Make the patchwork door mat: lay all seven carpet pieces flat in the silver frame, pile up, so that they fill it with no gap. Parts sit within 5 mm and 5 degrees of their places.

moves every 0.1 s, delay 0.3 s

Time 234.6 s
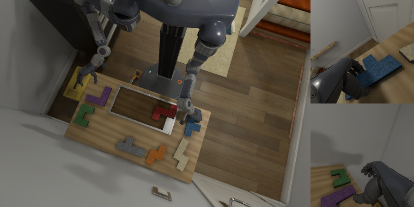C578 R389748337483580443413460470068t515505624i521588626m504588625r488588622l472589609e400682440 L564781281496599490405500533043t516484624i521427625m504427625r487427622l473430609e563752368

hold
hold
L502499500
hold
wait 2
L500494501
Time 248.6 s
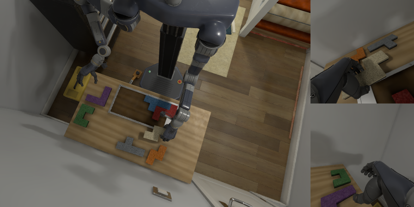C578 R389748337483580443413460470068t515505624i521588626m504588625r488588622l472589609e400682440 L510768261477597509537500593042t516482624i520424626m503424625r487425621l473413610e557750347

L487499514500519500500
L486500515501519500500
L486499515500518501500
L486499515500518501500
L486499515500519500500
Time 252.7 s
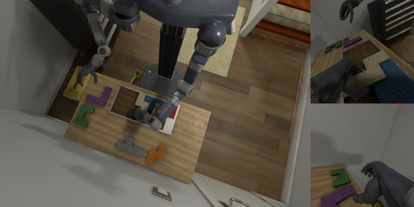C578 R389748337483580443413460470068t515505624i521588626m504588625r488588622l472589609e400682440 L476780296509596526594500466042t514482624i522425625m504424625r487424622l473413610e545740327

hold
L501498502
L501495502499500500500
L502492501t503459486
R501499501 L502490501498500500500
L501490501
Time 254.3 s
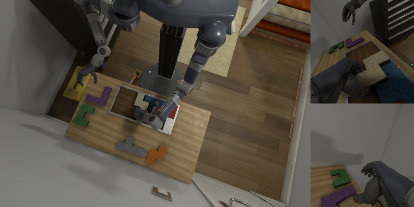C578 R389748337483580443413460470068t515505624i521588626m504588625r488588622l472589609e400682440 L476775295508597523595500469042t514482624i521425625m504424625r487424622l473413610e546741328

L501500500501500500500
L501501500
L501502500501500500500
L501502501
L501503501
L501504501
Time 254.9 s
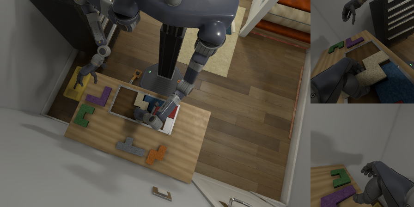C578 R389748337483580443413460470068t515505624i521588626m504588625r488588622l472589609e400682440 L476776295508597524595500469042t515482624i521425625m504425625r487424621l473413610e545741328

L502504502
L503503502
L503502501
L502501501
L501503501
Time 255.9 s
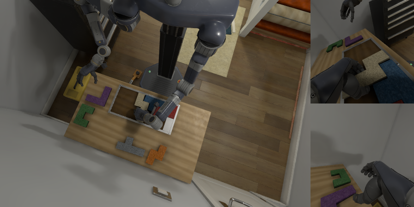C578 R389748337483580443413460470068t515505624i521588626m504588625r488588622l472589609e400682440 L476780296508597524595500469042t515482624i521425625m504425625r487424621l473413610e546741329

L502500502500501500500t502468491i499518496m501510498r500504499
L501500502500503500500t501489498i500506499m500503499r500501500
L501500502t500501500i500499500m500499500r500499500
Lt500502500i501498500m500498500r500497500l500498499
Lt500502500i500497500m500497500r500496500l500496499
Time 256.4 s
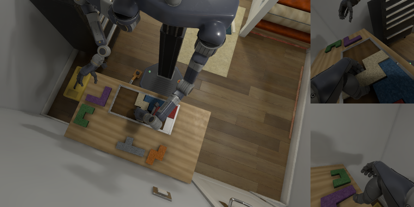C578 R389748337483580443413460470068t515505624i521588626m504588625r488588622l472589609e400682440 L476780296509597524594500466043t515483624i520425625m504424625r487425621l473413610e545741328

Lt500503500i500496500m500496500r500495500l500495498
L501499501t500508500i500493500m500490500r500490500l499490496
Lt500505500i500496500r500490500l499493497
Lt500502500i500498500m500495500l499495498
Lt500499500m500501500r500500501l500499500
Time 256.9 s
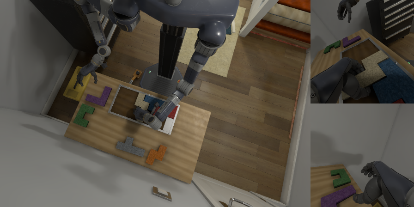C578 R389748337483580443413460470068t515505624i521588626m504588625r488588622l472589609e400682440 L476780296509597524594500465055t515489624i521419626m504418625r487418621l473410609e545741328

L502498500r500504500l500501500
L502491500500499500500t500499500m500502500l500502501
L502483499499497500500m500502500r500503500l500504501
L504477494497492501500l500505501
L507476491495487503500t500505500i500495500m500496500r500495500l500499500
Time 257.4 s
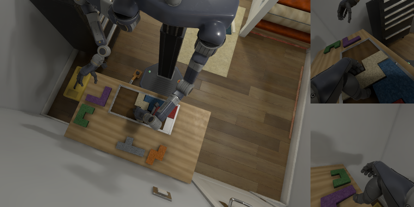C578 R389748337483580443413460470068t515505624i521588626m504588625r488588622l472589609e400682440 L476779296509597524594500465059t515490624i521417626m504415625r487415621l473409608e545741328

L509480491493485506500l500499500
L509486491492486508500t500504500l500499500
L508490492491487510500l500499500
L507493492491487511500
L507494493492487511500
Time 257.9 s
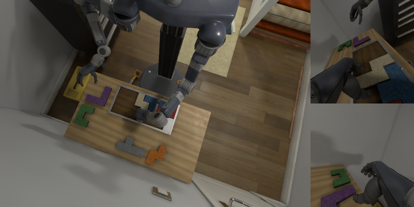C578 R389748337483580443413460470068t515505624i521588626m504588625r488588622l472589609e400682440 L479768292497599515599505486067t515494624i521412626m504412625r487411621l473412609e550745334

L507495493493487511500
L507497492494487512500
L508499491496487512500
L508500490499485509500
L508500488501483507500
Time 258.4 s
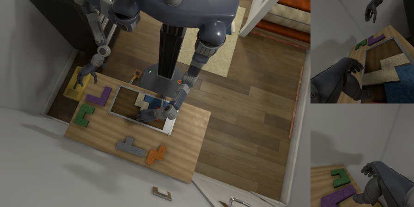C578 R389748337483580443413460470068t515505624i521588626m504588625r488588622l472589609e400682440 L481766286475597497596525509068t515495624i521412626m504412625r487411621l472409609e557750348

L508500487503483504500
L508500486505483502500
L508500486506482502500
L508499486506482502500
L508499486506483502500
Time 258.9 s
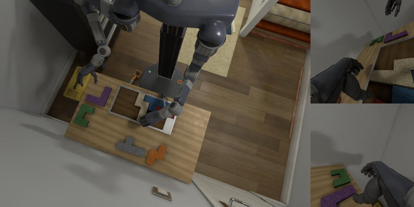C578 R389748337483580443413460470068t515505624i521588626m504588625r488588622l472589609e400682440 L485766279467594490586534538068t515495624i521412626m504412625r487411621l472409609e559751356

L508499486506483502500
L508500486505482502500
L508499486505482502500
L508500486505482502500
L508499486505482502500
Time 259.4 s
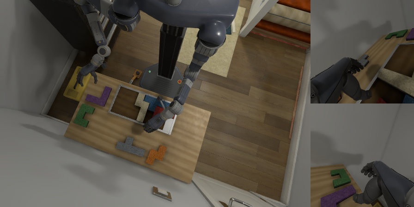C578 R389748337483580443413460470068t515505624i521588626m504588625r488588622l472589609e400682440 L489766271466594490566531568068t515495624i521412626m504412625r487411621l472409609e560751357

L508499486505482502500
L508499486505482502500
L507500486504482501500
L508500486504482501500
L508500486504482502500
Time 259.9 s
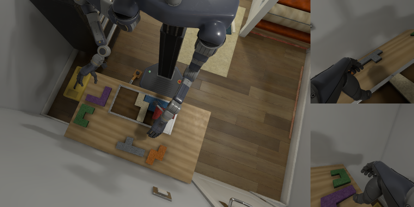C578 R389748337483580443413460470068t515505624i521588626m504588625r488588622l472589609e400682440 L493765263467593487538526589068t515495624i521412626m504412625r487411621l472409609e558751355

L508499486504481502500
L508499487504481502500
L508499486503482502500
L508500486503482502500
L508500486503482503500
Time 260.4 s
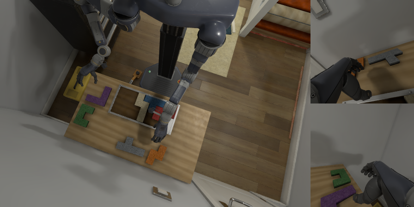C578 R389748337483580443413460470068t515505624i521588626m504588625r488588622l472589609e400682440 L497765255469594483505519598068t515495624i521412626m504412625r487411621l472409609e555750351

L508499487503482503500
L508499487503481502500
L507499486502481502500
L507500486502482502500
L508500486502482502500
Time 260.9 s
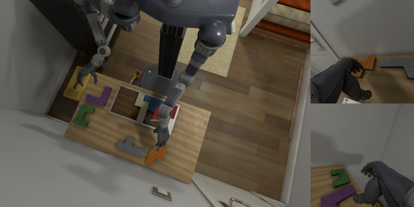C578 R389748337483580443413460470068t515505624i521588626m504588625r488588622l472589609e400682440 L501765247471593478470513595068t515495624i521412626m504412625r487411621l472409609e549748345

L508499486502481502500
L508499487502481502500
L508500487502482502500
L507502486502482500500
L506503486503482499500
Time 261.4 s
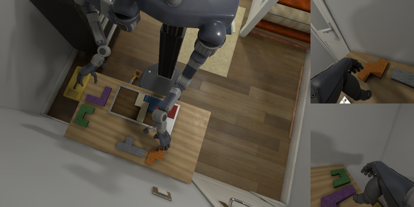C578 R389748337483580443413460470068t515505624i521588626m504588625r488588622l472589609e400682440 L504765239476593473439508579068t515495624i521412626m504412625r487411621l472409609e542744337

L506505486505482499500
L507507486506482498500
L507510486506483499500
L507513487506485500500
L506514492504489500500
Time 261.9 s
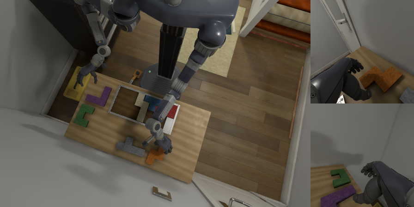C578 R389748337483580443413460470068t515505624i521588626m504588625r488588622l472589609e400682440 L508768231487595473416504554068t515495624i521412626m504412625r487411621l472409609e533735326

L504513496502494500500
L502509499501497501500
L501504501
L501501501
hold
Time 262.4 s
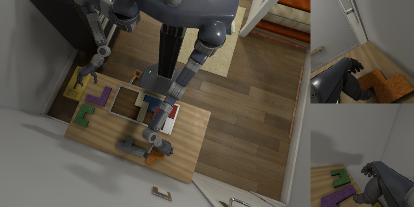C578 R389748337483580443413460470068t515505624i521588626m504588625r488588622l472589609e400682440 L510775227491597478408500538068t515495624i521412626m504412625r487411621l472409609e529726318

hold
L501506501t500499500r500505500l500505501
L501512501t500490500i500504500m500503500r500506500l500506501
L502514501t500497500i500503500r500503500l500503500
L502511501t500496500i500504500m500505500r500505500l500504500
L501506501t500497500i500505500m500505500r500505500l500504500
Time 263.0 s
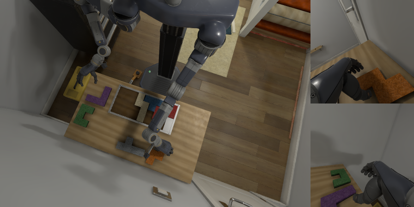C578 R389748337483580443413460470068t515505624i521588626m504588625r488588622l472589609e400682440 L510777227491597478408500538067t515494624i521412626m504412625r487414621l473412609e529726318

L501502501m500505500r500505500l500504500
Lt500496500i500505500m500505500r500505500l500504500
Lt500496500i500505500m500505500r500505500l500504500
Lt500496500i500505500m500505500r500505500l500504500
Lt500501500i500505500m500505500r501500500l500504500
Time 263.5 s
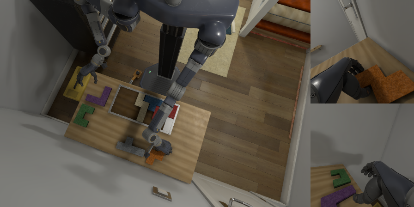C578 R389748337483580443413460470068t515505624i521588626m504588625r488588622l472589609e400682440 L510781227491597478408500538053t515487625i521419626m504419625r487421621l473419609e529726317

Li500502500m500505500r500499500l500504500
Lt500495500i500502500m500501500r500501500l500504500
Lt501477496i500509498m500503499r500502500
Lt503463490i500517496m500507498r500504499
Lt504459486i499522494m500511497r500505499
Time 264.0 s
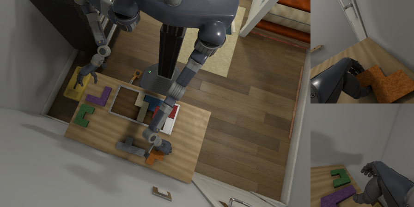C578 R389748337483580443413460470068t515505624i521588626m504588625r488588622l472589609e400682440 L510781227491597478408500538047t515487625i521425626m504425625r488423621l472426609e529726317

Lr500506499
L502498500t503460486i499525493m501514496l500502500
L502494500
L501486502500501500500
L497473507500504500500
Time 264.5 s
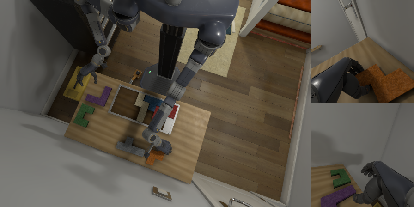C578 R389748337483580443413460470068t515505624i521588626m504588625r488588622l472589609e400682440 L510782227491597478408500538042t516482624i520424625m504425625r487425621l472428609e529726317

L492464514500508500500
L487473522499513501500
L483488528499517501500
L481497531500519500500
L481499531500519500500t501460485
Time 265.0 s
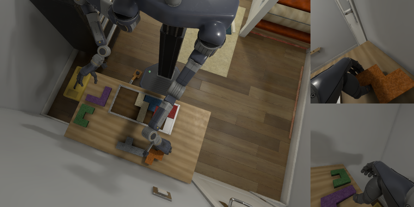C578 R389748337483580443413460470068t515505624i521588626m504588625r488588622l472589609e400682440 L507770231489597479411500546042t516482625i520425625m504425625r487425621l472429609e530732324

L481500531500519501500
L481499531500519501500
L481499530500518500500
L481499530500518500500
L481500531500519501500
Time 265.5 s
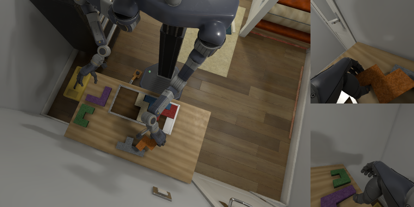C578 R389748337483580443413460470068t515505624i521588626m504588625r488588622l472589609e400682440 L496769247482597483433500574042t516482624i520425625m504425625r487425621l472429609e536742337

L482500531500519501500
L481499531500519501500
L481499530500518501500
L481499530500518501500
L481499531500519501500t500460486
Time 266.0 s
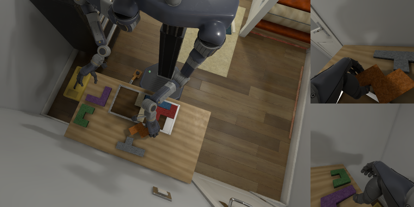C578 R389748337483580443413460470068t515505624i521588626m504588625r488588622l472589609e400682440 L485769264477597490463500593042t516482624i520425625m504425625r487425621l472429609e542747346

L481499530500519501500
L481500530500519500500
L481504531500519501500
L481508531501518501500
L481510529501518501500
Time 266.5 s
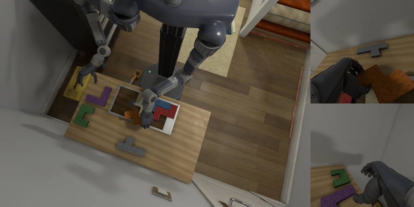C578 R389748337483580443413460470068t515505624i521588626m504588625r488588622l472589609e400682440 L473769281474597499497501600042t515482624i520425625m504425625r487425621l472429609e547749351

L482510527500517501500
L488507521500512501500
L493502513500508500500
L497500507
L499499503501502501500
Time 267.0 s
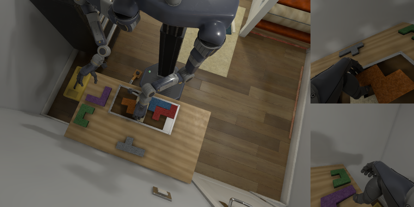C578 R389748337483580443413460470068t515505624i521588626m504588625r488588622l472589609e400682440 L463773296475597507530501595042t515482624i520425625m504425625r487425621l472429609e550750354

hold
hold
hold
L501501500
L501504501500500500500
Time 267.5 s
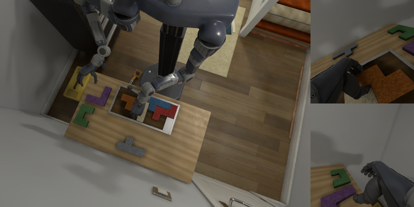C578 R389748337483580443413460470068t515505624i521588626m504588625r488588622l472589609e400682440 L461774299475596510536500593042t515482624i520425625m504425625r487425621l472429609e550750354

L501505501500500499500
L501504501
L501502501
L501503501
L501503501
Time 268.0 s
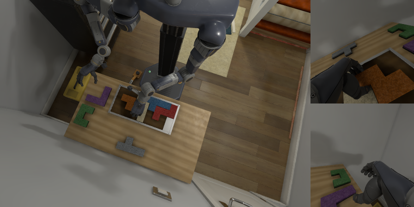C578 R389748337483580443413460470068t515505624i521588626m504588625r488588622l472589609e400682440 L461776299476597509536500593042t515482624i520425625m504425625r487425621l472429609e550750354

L502503501
L503502501
hold
L503502500
hold
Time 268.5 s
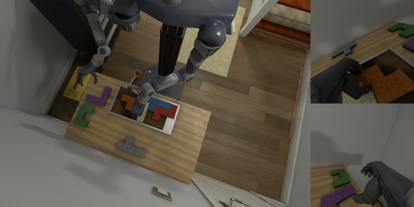C578 R389748337483580443413460470068t515505624i521588626m504588625r488588622l472589609e400682440 L461777299476597510536500593042t515482624i520425625m504425625r487425621l472429609e550750354

hold
L503502500500501500500t500469491i501519496m500510497r501504499
L504502500t500489498i500506499m500504499r500501500
Lt500501500i499499500m500499500r500499500l500499500
Lt499502500i499498500m500498500r500498500l500497500
Lt499503500i500497500m500497500r500496500l500496500
L502501501t499504500i500497500m500496500r500496500l500495500
